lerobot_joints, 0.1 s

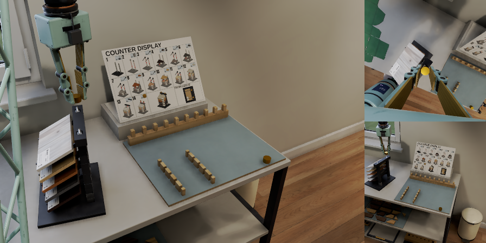R joints 25 18 102 -1 59 -41, 639 -284 336, -1 -1 -100, 29 -96 1, 29. Torso joints 43. Base. Camera -311 -94 809, 73 -44 -53, -50 -86 2
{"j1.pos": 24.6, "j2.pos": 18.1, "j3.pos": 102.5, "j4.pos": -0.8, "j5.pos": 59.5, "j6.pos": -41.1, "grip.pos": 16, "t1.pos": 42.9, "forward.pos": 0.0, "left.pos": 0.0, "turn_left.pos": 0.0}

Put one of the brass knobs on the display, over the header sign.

{"j1.pos": 24.7, "j2.pos": 18.4, "j3.pos": 103.1, "j4.pos": 0.2, "j5.pos": 58.5, "j6.pos": -42.2, "grip.pos": 9, "t1.pos": 42.9, "forward.pos": 0.0, "left.pos": 0.0, "turn_left.pos": 0.0}
